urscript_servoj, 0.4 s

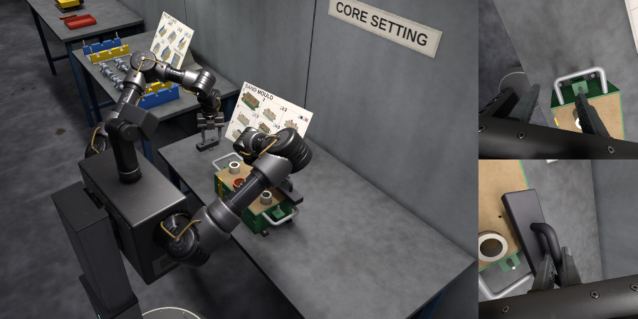R joints 123 11 -118 115 -70 -17 -72, 588 -125 223, 63 -8 -77, 77 -9 63, 13. L joints 124 31 -121 102 -72 26 32, 531 259 219, 0 0 -100, 81 -58 0, 56. Torso joints 737. Base. Camera -273 -902 1269, 49 59 -64, 77 -64 -1
servoj([2.1407, 0.1876, -2.0669, 2.0058, -1.2187, -0.2975, -1.2519]) # right
rq_move(226) # right
servoj([2.1624, 0.5337, -2.1033, 1.7829, -1.2607, 0.4478, 0.5646]) # left
rq_move(125) # left
set_torso([0.737])
set_base([0.000, 0.000, 0.0000])

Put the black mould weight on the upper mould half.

servoj([2.1119, 0.0018, -2.0291, 1.8035, -1.2246, -0.2384, -1.2618]) # right
rq_move(255) # right
servoj([2.1650, 0.5390, -2.1014, 1.7926, -1.2604, 0.4453, 0.5697]) # left
set_base([0.000, 0.000, 0.0002])
